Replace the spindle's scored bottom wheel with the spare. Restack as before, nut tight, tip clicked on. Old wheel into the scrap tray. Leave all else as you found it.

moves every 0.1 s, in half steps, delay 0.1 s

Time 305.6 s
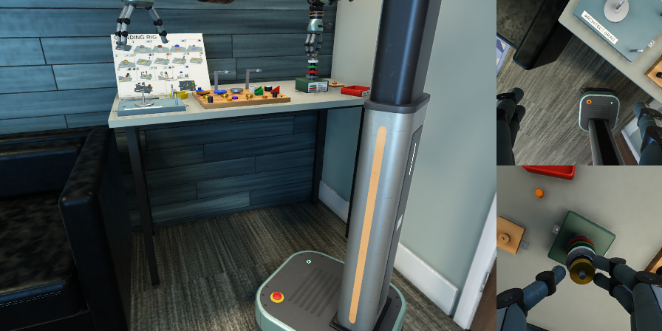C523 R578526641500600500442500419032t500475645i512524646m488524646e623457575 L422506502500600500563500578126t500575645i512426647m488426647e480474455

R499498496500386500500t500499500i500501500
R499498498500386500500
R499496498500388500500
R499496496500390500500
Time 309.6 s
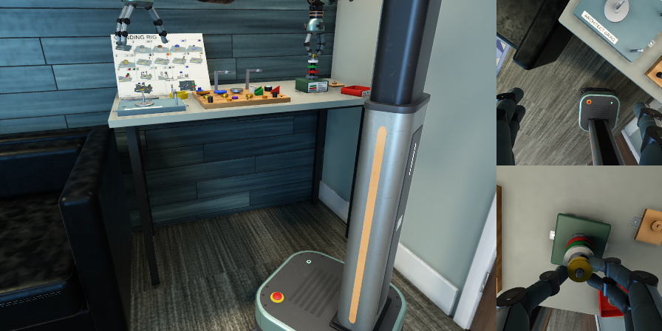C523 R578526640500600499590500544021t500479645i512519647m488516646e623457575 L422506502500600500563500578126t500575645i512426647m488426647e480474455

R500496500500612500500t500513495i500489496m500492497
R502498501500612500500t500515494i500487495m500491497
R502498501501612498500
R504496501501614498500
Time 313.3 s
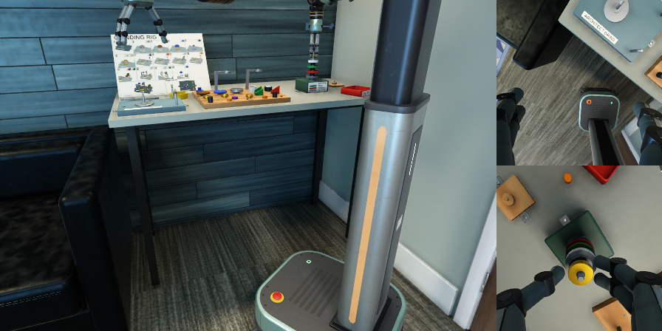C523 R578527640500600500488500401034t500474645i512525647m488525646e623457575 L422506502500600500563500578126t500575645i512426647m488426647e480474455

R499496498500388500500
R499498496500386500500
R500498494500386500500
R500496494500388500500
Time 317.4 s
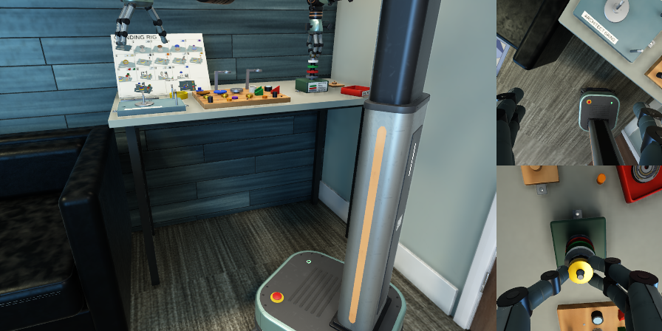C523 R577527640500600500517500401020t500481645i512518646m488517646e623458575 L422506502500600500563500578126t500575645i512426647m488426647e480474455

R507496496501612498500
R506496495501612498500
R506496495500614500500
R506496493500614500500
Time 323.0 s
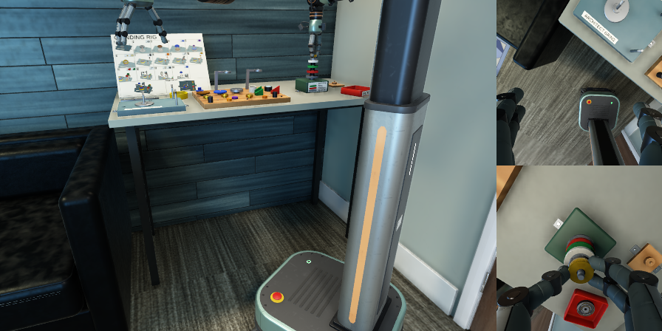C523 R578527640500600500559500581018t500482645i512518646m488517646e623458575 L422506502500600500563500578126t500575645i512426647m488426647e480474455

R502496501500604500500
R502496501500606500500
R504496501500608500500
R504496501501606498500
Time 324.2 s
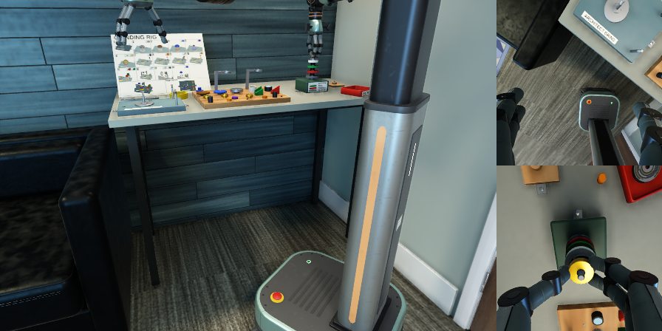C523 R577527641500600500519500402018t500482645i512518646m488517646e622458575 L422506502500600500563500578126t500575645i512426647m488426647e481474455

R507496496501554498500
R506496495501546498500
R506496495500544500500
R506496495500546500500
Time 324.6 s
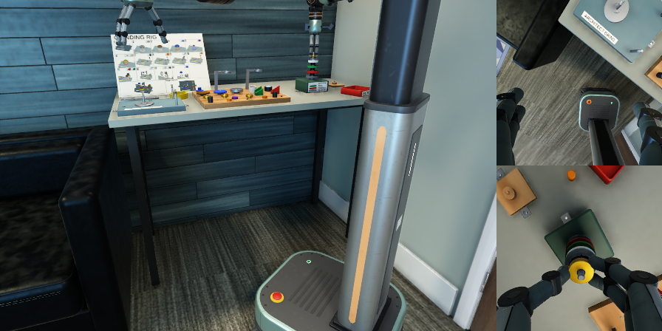C523 R578527641500600500479500402018t500482645i512518646m488517646e622458575 L422506502500600500563500578126t500575645i512426647m488426647e481474455

R506496495501546498500
R506496495501546498500
R506496493500546500500
R506496493500546500500
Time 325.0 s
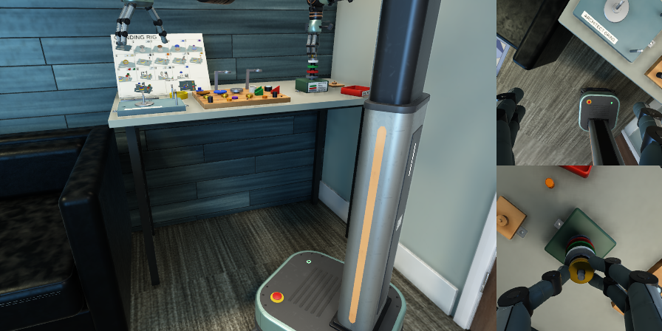C523 R578527641500600500447500415018t500482645i512518646m488517646e622458575 L422506502500600500563500578126t500575645i512426647m488426647e481474455

R506496493501546498500
R506496493501548498500
R506496493500546500500
R506496493500546500500
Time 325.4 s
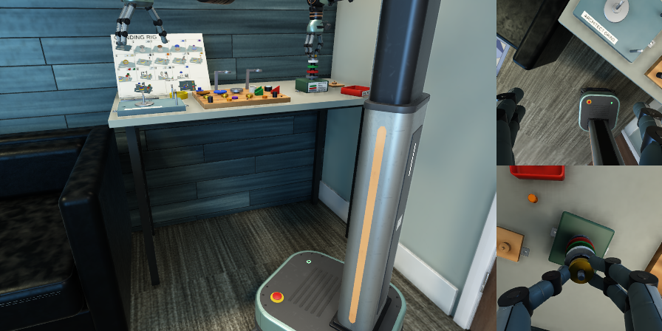C523 R578527641500600500422500438018t500482645i512518646m488517646e623458575 L422506502500600500563500578126t500575645i512426647m488426647e481474455

R504496493501546498500
R504496493501546498500
R504496493500546500500
R504496493500548500500
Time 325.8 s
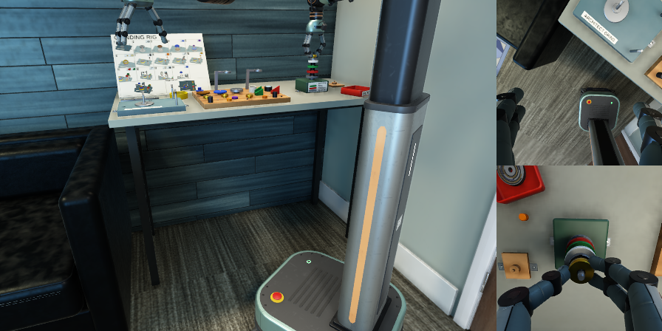C523 R578527641500600500406500467018t500482645i512518646m488517646e623458575 L422506502500600500563500578126t500575645i512426647m488426647e481474455

R504496493500540500500
R504496493501528498500
R501496496500494500500
hold
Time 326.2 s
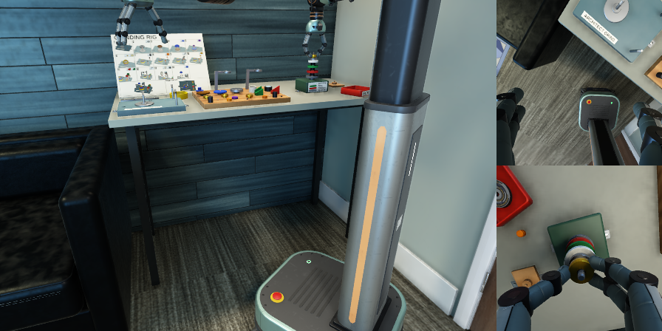C523 R578527641500600500401500489018t500482645i512518646m488517646e624457575 L422506502500600500563500578126t500575645i512426647m488426647e481474455

hold
hold
hold
R502496494500516500500
R502496494500530500500
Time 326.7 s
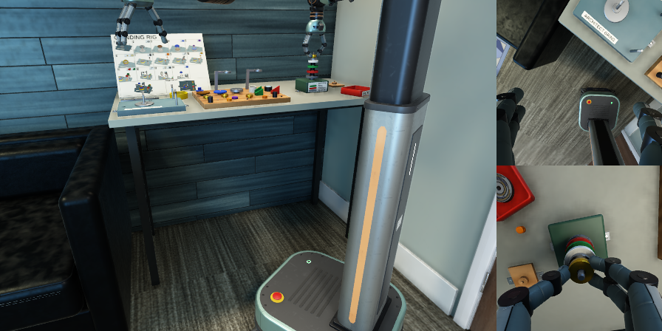C523 R578527641499600500401499483018t500482645i512518646m488517646e623457575 L422506502500600500563500578126t500575645i512426647m488426647e480474455

R502496494500538500500
R502496494501536498500
R500496494501524498500
hold
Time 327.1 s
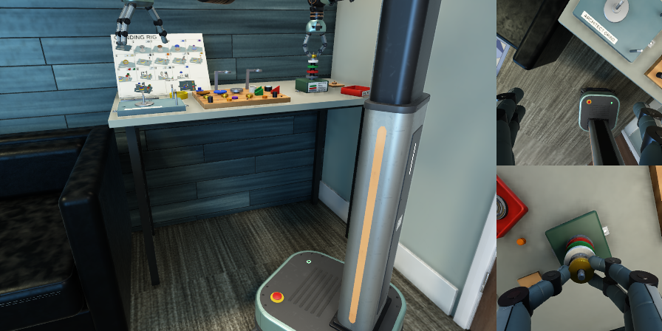C523 R578527640500600500400500506018t500482645i512518646m488517646e623457575 L422506502500600500563500578126t500575645i512426647m488426647e480474455

hold
Rt500529484i500477490m500476489
Rt500510496i500492497m500491497
Rt500499500i500501500m500501500
Rt500498500i500502500m500502500
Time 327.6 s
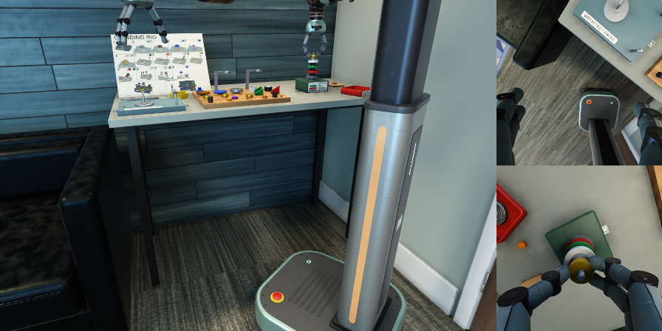C523 R578527640500600500400500509020t500481645i512519646m488518647e623458575 L422506502500600500563500578126t500575645i512426647m488426647e480474455

Rt500498500i500503500m500502500
Rt500497500i500504500m500503500
Rt500494500i500506500m500507500
Rt500494500m500507499
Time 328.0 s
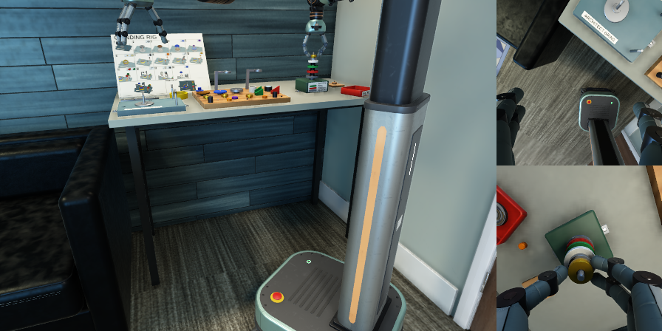C523 R578527640500600500401500511028t500477645i512523647m488522647e623458575 L422506502500600500563500578126t500575645i512426647m488426647e480474455

Rt500496500i500502500m500504500
Rt500499500m500501500
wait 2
R501484498
R502468499t500504500i500496500m500496500
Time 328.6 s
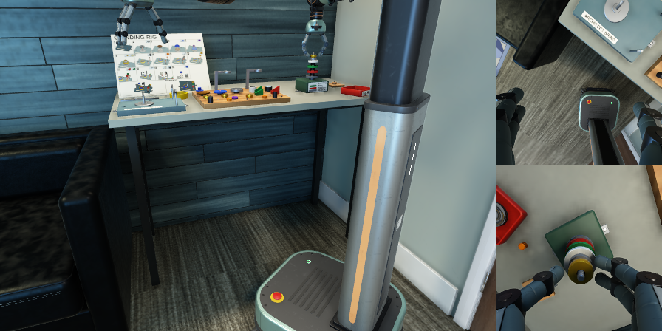C523 R578527640500600500401500511036t500473645i512526647m488526647e623458575 L422506502500600500563500578126t500575645i512426647m488426647e480474455

R509448511500496500500i500495500m500495500
R517436526499490502500t500504500i500495500m500495500
R528438544499482502500t500504499i500497499m500496499
R541452550499476502500t500513496i500491497m500490497
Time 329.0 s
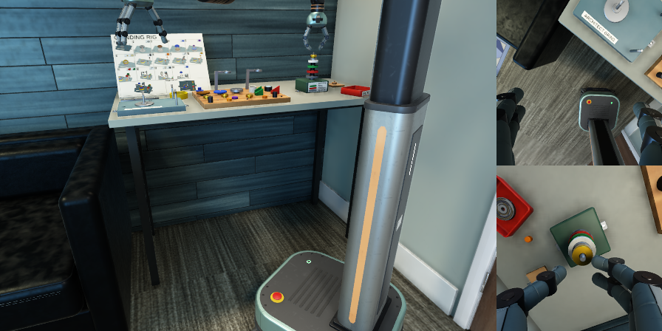C523 R580518643499600500400499507029t500476645i512522647m488522647e626452578 L422506502500600500563500578126t500575645i512426647m488426647e480474455

R547482537499474502500t500503499i500497499m500497499
R552514516501472502500t500507498i500493499m500493499
R553550489501472502500t500494503i500504502m500504502
R556570473500474500500
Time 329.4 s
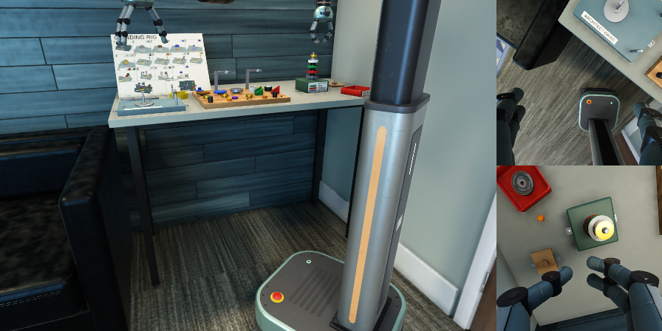C523 R589514652498600499401498488015t500484643i512516645m488516645e626447581 L422506503500600500563500578126t500575645i512426647m488426647e480474455

R558582465500476500500t500494502m500505501
R558584465501476502500
R556584467499474502500
R557584465499474502500
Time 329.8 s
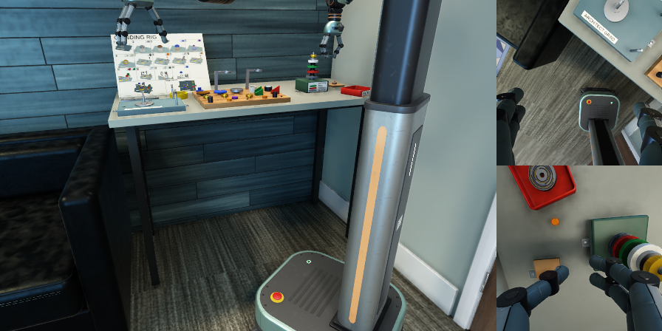C523 R601531646497600499405497470024t500478646i512520647m488520647e632449576 L422506502500600500563500578126t500575645i512426647m488426647e480474455

R554582466499476502500
R553578468502476501500
R544564473502480501500
R531542480500486500500
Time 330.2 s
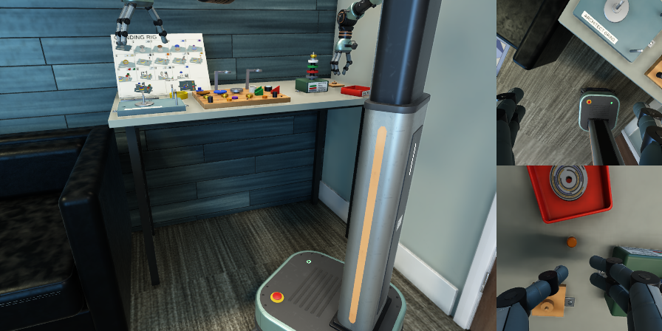C523 R613550639496600498412495453025t500478645i512520647m488520646e632455571 L422506502500600500563500578126t500575645i512426647m488426647e480474455

R514520488
hold
R501498498
hold
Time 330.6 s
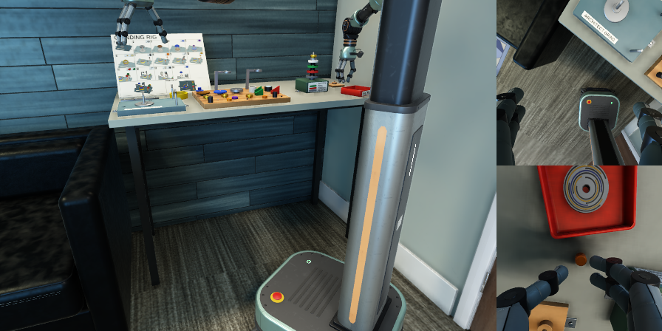C523 R617556637496600497415495447025t500478645i512520647m488520646e630458570 L422506502500600500563500578126t500575645i512426647m488426647e480474455

hold
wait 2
R501494498
hold
hold
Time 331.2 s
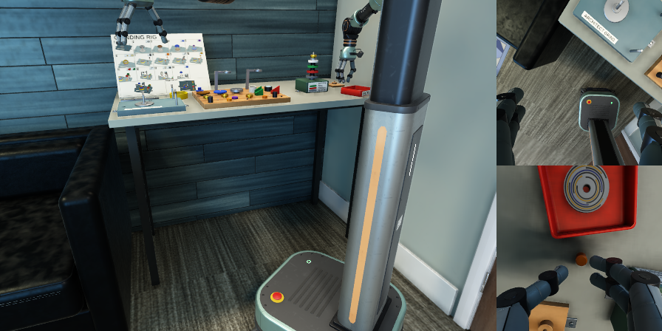C523 R617556637496600497415495448025t500478645i512520647m488520646e630458570 L422506502500600500563500578126t500575645i512426647m488426647e480474455

hold
R499510498
R497522495
R497528495
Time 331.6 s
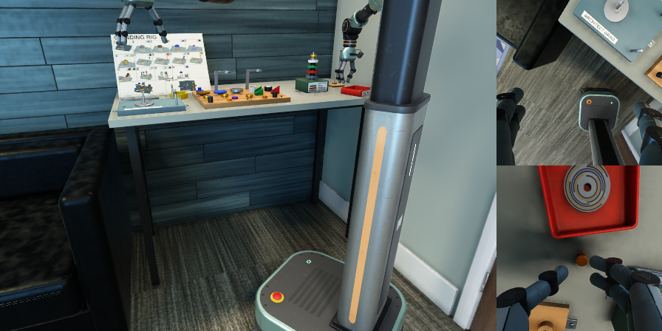C523 R617558637496600497415495448025t500478645i512520647m488520646e629458570 L422506502500600500563500578126t500575645i512426647m488426647e480474455

R499528498
R501524498
R501520496
R501510496
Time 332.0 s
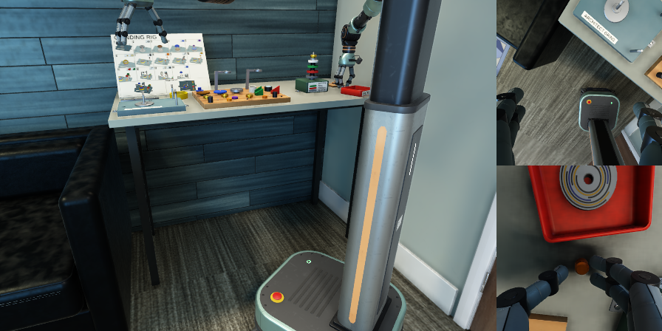C523 R617564637496600497415495448025t500478645i512520647m488520646e622462571 L422506502500600500563500578126t500575645i512426647m488426647e480474455

hold
hold
Rt500504500i500496500m500496500
Rt500505500i500495500m500495500
Rt500505500i500495500
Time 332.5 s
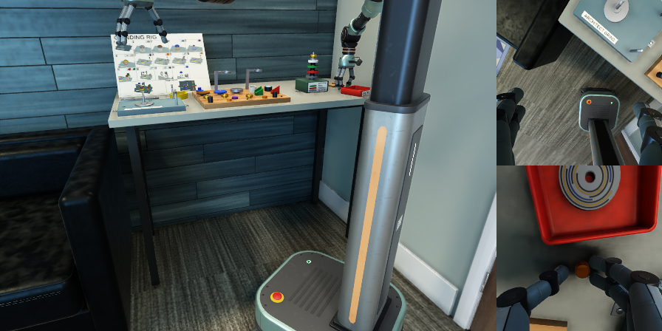C523 R617565637496600497415495448022t500480645i512519647m488519646e620463572 L422506502500600500563500578126t500575645i512426647m488426647e480474455

Rt500505500i500495500m500495500
Rt500505500i500495500m500495500
Rt500505500i500495500m500495500
Rt500501500i500494500m500495500
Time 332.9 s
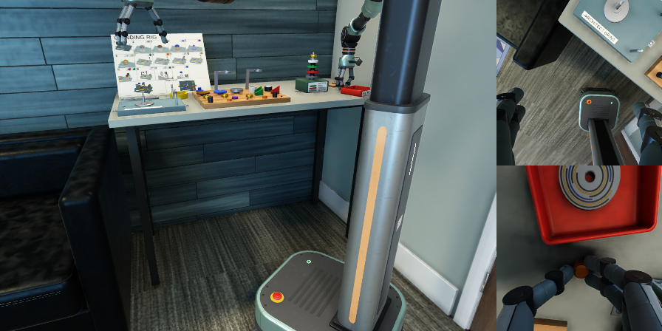C523 R617565637496600497415495448011t500485646i512513647m488513647e620463572 L422506502500600500563500578126t500575645i512426647m488426647e480474455

Rt500503499i500497499m500498499
Rt500508496i500495497m500495497
Rt500513494i500493496m500493496
Ri500492496
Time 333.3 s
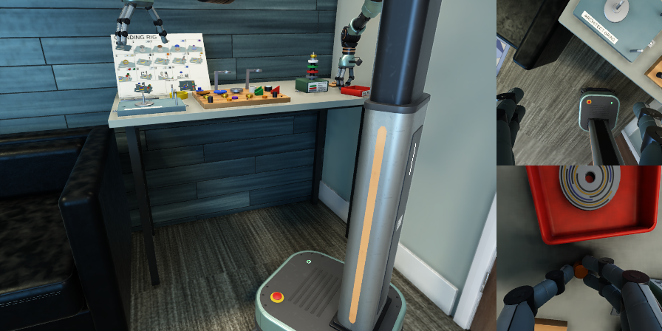C523 R617565637496600497415495448008t500486645i512512647m488512646e620463572 L422506502500600500563500578126t500575645i512426647m488426647e480474455

Rm500492497
Ri500491497
hold
hold
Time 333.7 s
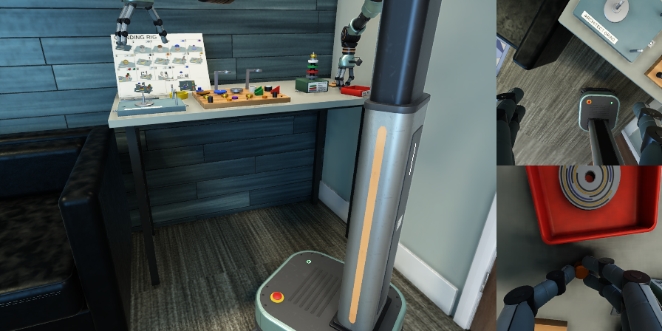C523 R617565637496600497415495448007t500487645i512512646m488512646e620463572 L422506502500600500563500578126t500575645i512426647m488426647e480474455

R501490498
R499478498
R496456499
R492438500
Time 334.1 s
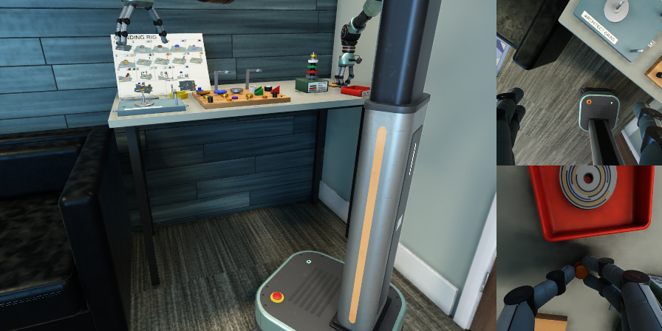C523 R617562637496600497415495448007t500487645i512512647m488512646e623462571 L422506502500600500563500578126t500575645i512426647m488426647e480474455

R475420507
R458412514499504502500
R448408520
R446410521500504500500
